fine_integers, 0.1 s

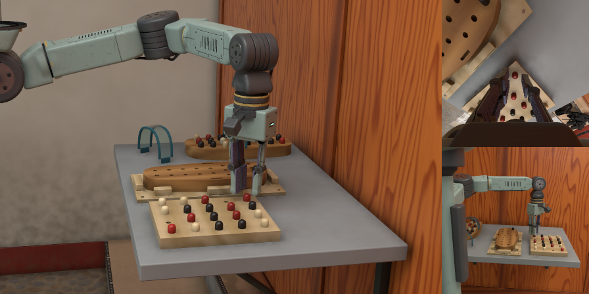R 717 -316 55, 0 0 -100, 79 -62 0, 24. Camera 483 -1427 465, 15 95 -29, 99 -15 3
71726,-31578,5463,28251,13711,-3,2406

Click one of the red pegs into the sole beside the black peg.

71737,-31586,4421,28247,13708,-6,2404
